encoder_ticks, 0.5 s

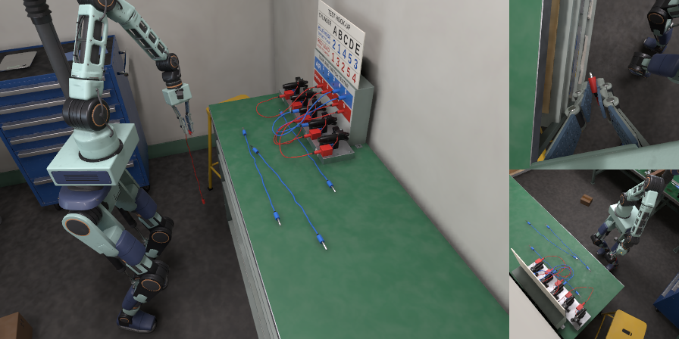R joints -74 28 -15 125 -11 33 118, 262 290 899, 16 -18 -97, -75 -66 0, 11. Torso joints 382. Base. Camera 669 -1027 1772, -8 76 -64, 100 6 -6
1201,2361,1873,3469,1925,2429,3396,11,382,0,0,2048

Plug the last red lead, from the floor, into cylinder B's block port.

1202,2376,1874,3470,1927,2413,3398,0,427,0,0,2048
